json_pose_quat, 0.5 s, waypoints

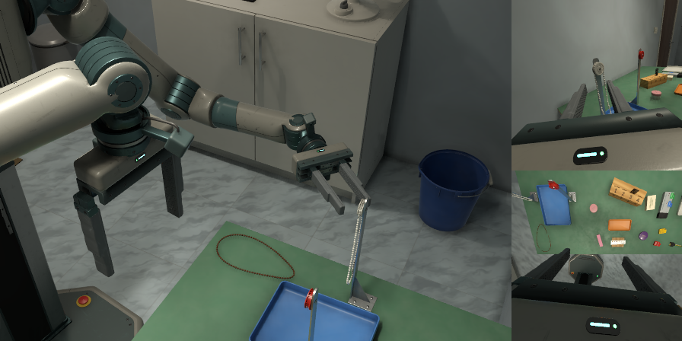R 634 -81 474, 0 0 -100, 0 -100 0, 128. L 740 386 238, 85 -53 -3, -53 -85 1, 50. Camera 1110 -456 1083, -45 62 -64, 81 59 0
{"right": {"position": [0.634, -0.081, 0.474], "rotation": [0.001, 1.000, 0.000, -0.001], "gripper": 0.128}, "left": {"position": [0.740, 0.386, 0.238], "rotation": [0.195, 0.689, -0.195, 0.670], "gripper": 0.050}}

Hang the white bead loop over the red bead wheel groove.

{"right": {"position": [0.634, -0.080, 0.474]}, "left": {"position": [0.743, 0.384, 0.235], "rotation": [0.191, 0.683, -0.190, 0.678]}}
